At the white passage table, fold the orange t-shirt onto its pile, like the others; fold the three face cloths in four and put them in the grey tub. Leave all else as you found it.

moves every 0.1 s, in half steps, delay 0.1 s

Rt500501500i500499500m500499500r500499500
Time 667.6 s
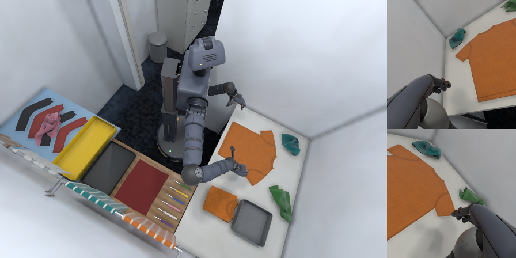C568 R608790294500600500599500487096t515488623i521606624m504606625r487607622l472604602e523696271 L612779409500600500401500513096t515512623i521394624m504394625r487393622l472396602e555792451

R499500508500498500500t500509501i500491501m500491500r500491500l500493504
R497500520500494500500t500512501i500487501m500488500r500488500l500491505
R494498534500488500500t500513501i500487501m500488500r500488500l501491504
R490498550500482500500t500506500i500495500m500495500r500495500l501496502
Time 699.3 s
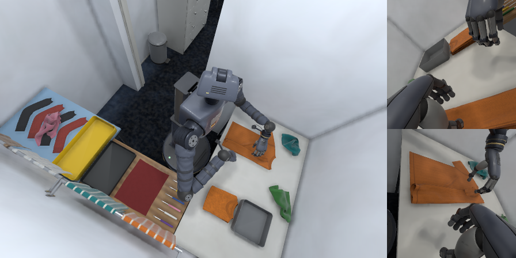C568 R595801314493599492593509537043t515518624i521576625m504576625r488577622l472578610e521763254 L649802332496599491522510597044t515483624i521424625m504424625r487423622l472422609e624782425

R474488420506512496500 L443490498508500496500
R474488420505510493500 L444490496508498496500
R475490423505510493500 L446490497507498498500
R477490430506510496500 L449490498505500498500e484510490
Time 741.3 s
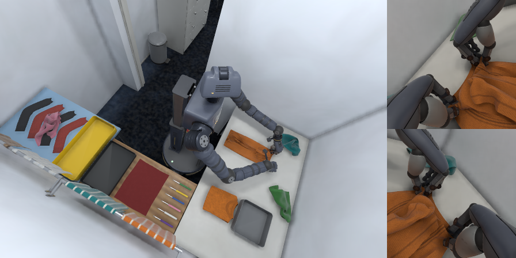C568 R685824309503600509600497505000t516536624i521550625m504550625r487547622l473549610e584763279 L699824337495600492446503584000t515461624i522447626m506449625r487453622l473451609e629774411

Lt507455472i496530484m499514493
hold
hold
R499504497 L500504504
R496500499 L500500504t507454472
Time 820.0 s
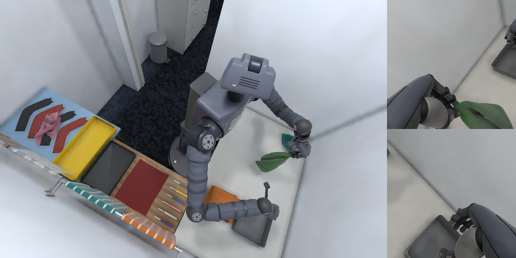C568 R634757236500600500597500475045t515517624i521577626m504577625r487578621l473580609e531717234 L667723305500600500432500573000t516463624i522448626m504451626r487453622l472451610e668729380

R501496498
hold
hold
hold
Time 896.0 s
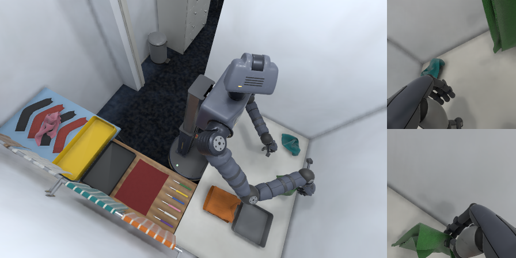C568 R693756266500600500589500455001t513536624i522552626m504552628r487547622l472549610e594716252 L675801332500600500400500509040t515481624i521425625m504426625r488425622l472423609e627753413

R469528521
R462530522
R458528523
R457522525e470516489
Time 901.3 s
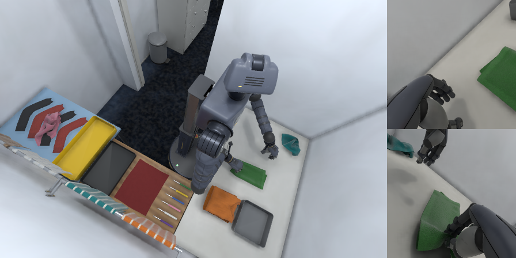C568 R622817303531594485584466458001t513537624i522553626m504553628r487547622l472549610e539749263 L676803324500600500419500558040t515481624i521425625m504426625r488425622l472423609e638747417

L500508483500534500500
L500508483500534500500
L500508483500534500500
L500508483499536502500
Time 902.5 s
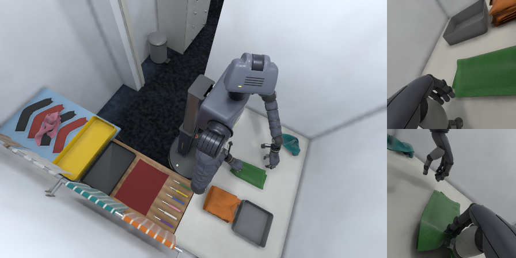C568 R622817303531594485584466457001t513537624i522553626m504553628r487547622l472549610e539749263 L676811311500600498486502599040t515481624i521425625m504425625r488425622l472423609e657734408

L499526478494534500500
L499526478494534500500
L498524482496532500500
L497520486496528500500
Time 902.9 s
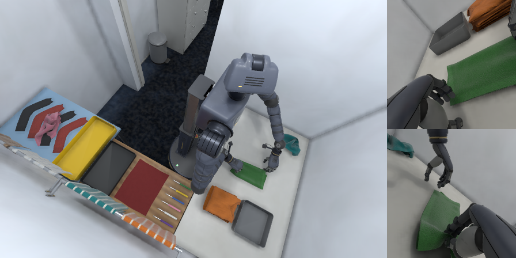C568 R622817303531594485584466457001t513537624i522553626m504553628r487547622l472549610e539749263 L677817306499600494512506599040t515481624i521425625m504425625r488425622l472423609e658734398

L499516491496520499500
L500512494498514499500
L499506497
hold
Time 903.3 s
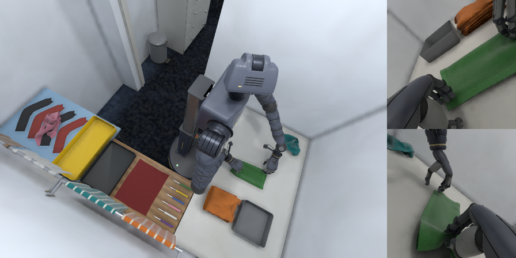C568 R622817303531594485584466457001t513537624i522553626m504553628r487547622l472549610e539749263 L676821304497600492528508596040t515481624i521425625m504425625r488425622l472423609e655736390

L500500500
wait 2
L500502500
L500506500
L498508499
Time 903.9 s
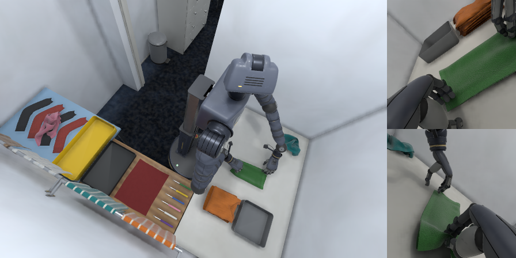C568 R622817303531594485584466457001t513537624i522553626m504553628r487547622l472549610e539749263 L676821304497600492529508595040t515481624i521425625m504425625r488425622l472423609e655736390

L498510499498500499500
L499514502
L499514502
L500508500
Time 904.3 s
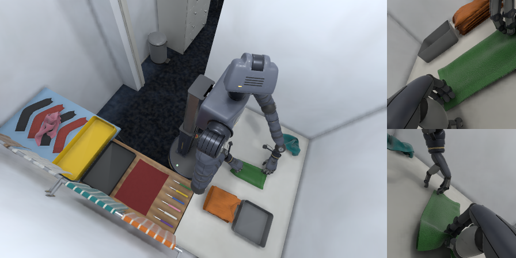C568 R622817303531594485584466457001t513537624i522553626m504553628r487547622l472549610e539749263 L676824304497600491529509595040t515481624i521425625m504425625r488425622l472423609e653737388

L501506498
hold
Li501501500
hold
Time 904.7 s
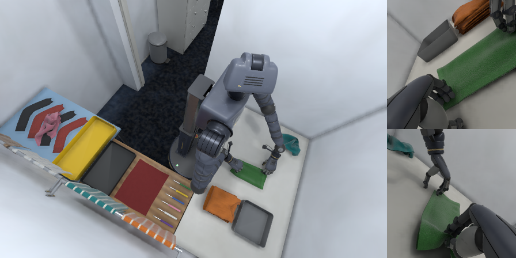C568 R622817303531594485584466458001t513537624i522553626m504553628r487547622l472549610e539749263 L676824304498600491529509595041t515482624i521426625m504426625r488425622l472423609e653737387

Lt499498501
Lt499496500i500503500m500504500r500505500l500504500
Lt499495500i500504500r500506500l500505500
L499506497497500501500t499495500i500504500m500504500r500506500l500505500
Lt499495500i500504500m500504500r500506500l500505500
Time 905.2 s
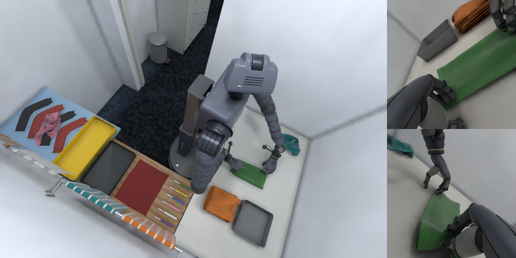C568 R622817303531594485584466458001t513537624i522553626m504553628r487547622l472549610e539749263 L676824304498600492529509595037t516481624i521429625m504429625r488430622l472427609e653737387

L498506495497502501500t499494500i500504500m500504500r500506500l500505500
L498508495496502500500i500504500m500504500r500506500l500505500
L498508495495500502500t500493499i500504500m500504500r500506500l500505500
L495508496t499492499i500504500m500504500r500506500l500505500
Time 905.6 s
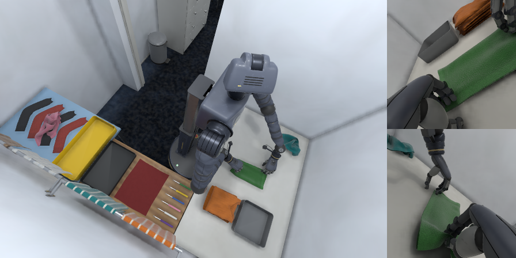C568 R622817303531594485584466458001t513537624i522553626m504553628r487547622l472549610e539749263 L676824303497599490529511595031t516480625i521434625m504434625r488438622l472434609e652737386

L496508494495500502500i500504500m500504500r500506499l500505500
L496508494t500494500i500504500m500505500r500506499l500505500
L495508496495500502500t500494500i500504500m500505500r500506500l501505500
L495508496493500502500t500494500i500504500m500505500l501505500
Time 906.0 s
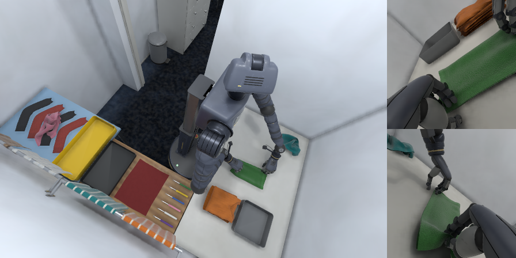C568 R622817303531594485584466458001t513537624i522553626m504553628r487547622l472549610e539749263 L676824302496599488529513595021t515475624i521439625m504439625r488445621l472440609e652738385

L495508496493500502500t500493500i500504500m500505500r500505500l500505500
L495508496493502502500t500493500i500505500m500505500r500505500l500505500
L495508496492500504500t500493500i500505500m500505500l500505500
L495508496492500504500t500493500i500505500m500505500l500505500
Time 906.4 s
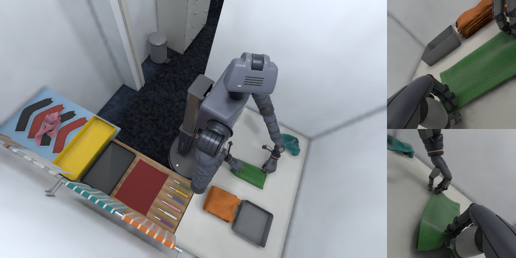C568 R622817303531594485584466458001t513537624i522553626m504553628r487547622l472549610e539749263 L676824301495598483529518594009t515469625i521444625m504446625r487451622l472446609e651739385

L495508496490500503500t500493500i500505500m500505500l500504500
Lt500493500i500505500m500505500
L496508499t500493500i500505499m500504500
Lt500493500
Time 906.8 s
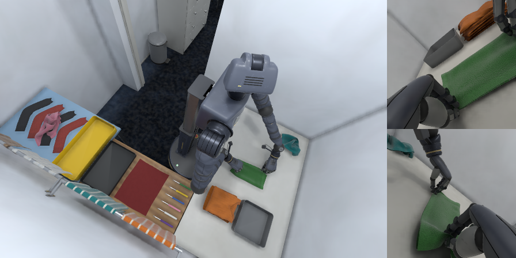C568 R622817303531594485584466458001t513537624i522553626m504553628r487547622l472549610e539749263 L675824300494597479528522593000t515462625i522450626m504451626r488453622l472451609e649740384

Lt500492499
Lt500493499i499503499
Lt502479491i498512495m501506497
Lt505464480i497521490m501511494
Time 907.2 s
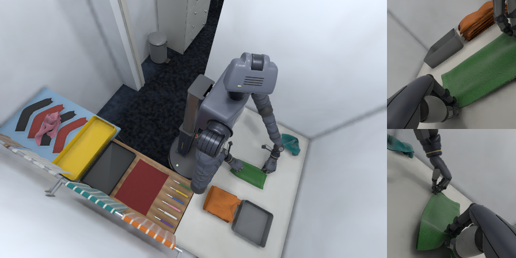C568 R622817303531594485584466458001t513537624i522553626m504553628r487547622l472549610e539749263 L675824300494597478528523593000t514459626i522450625m504452626r488453622l472451609e649740384

Lt508455469i496527484m501514491
Lt508458471i496527485
Lt508460473
hold
L499504502
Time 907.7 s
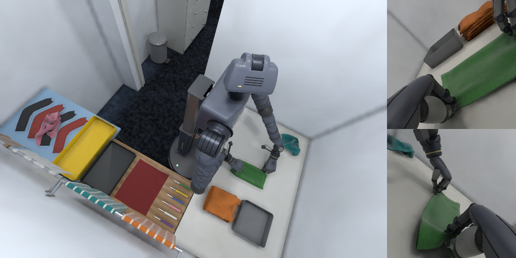C568 R622817303531594485584466457001t513537624i522553626m504553628r487547622l472549610e539749263 L675825300494597478528523593000t513452623i522452625m504453625r488453622l472451609e649740384

L499500502
L500492500
L500484496e514492509
L500478489499502502500e514490507
L500474483495506502500m501513492e508494496
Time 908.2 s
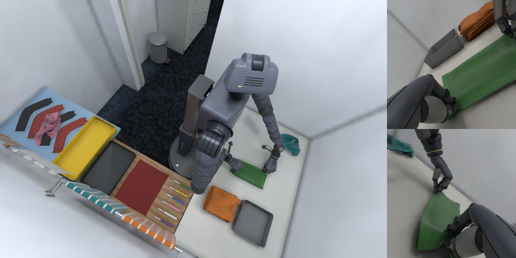C568 R622817303531594485584466457001t513537624i522553626m504553628r487547622l472549610e539749263 L675823299493597478528523593000t513452623i522452625m504453625r488453622l472451609e650739385

L499474478490508503500e500496483
L500480477488508504500e496494471
L499486478488508504500t502505501i499499500m500497500r500496500l500498500
L498490482490508503500i499498500l500496500
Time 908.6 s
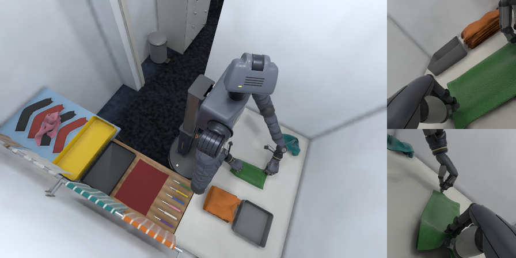C568 R622817303531594485584466457001t513537624i522553626m504553628r487547622l472549610e539749263 L675818295490596473532529590000t513452623i522452625m504453625r488453622l472451609e651738382

L499492487495506502500t501504501r500497500
L500496496497502501500t503476489i499514494m500505497
Lt504474487i499516493m500506497
Lt502485493i498510496m500503498
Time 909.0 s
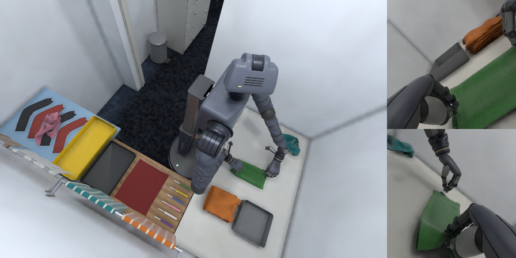C568 R622817303531594485584466457001t513537624i522553626m504553628r487547622l472549610e539749263 L675816292487594468536534587000t514454623i523449626m504451625r488449622l472447609e650737377

Lt500501500i496500500m500501500
Lt499509503i497496502m500498501
Li499498501
Lt499509502
